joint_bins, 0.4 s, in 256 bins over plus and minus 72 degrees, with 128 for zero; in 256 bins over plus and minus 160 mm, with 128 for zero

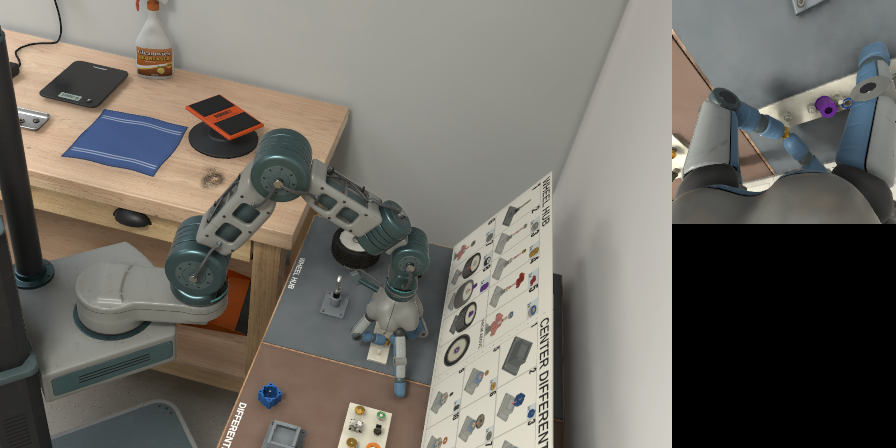R joints 29 5 23 106 0 51 -13, 521 -291 8, 0 0 -100, 94 -35 0, 6, tips 0 -12 127, 115 0 146, 0 13 127, -116 0 145. Torso joints 536. Base. Camera -200 -1043 1143, 46 63 -63, 86 -50 12

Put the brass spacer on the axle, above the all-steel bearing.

128 128 127 128 128 129 128 0 128 128 128 121 128 132 128 128 128 134 128 133 128 128 128 128
